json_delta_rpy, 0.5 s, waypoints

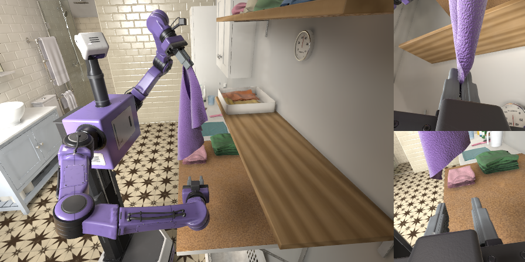R 494 -190 1076, -14 97 -21, 99 15 0, 36. L 455 23 1499, 61 -27 -74, 47 88 6, 7. Base. Camera 597 -817 1647, -12 87 -47, 99 12 -3

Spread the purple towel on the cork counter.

{"right": {"position": {"x": -0.1, "y": -0.1, "z": 0.0}}, "left": {"position": {"x": -0.2, "y": 0.0, "z": 0.2}, "rotation": {"roll": 0.0, "pitch": 0.0, "yaw": -0.1}, "grip": 0.05}, "base": {"forward": 0.1, "left": 0.0, "turn_left": 0.0}}
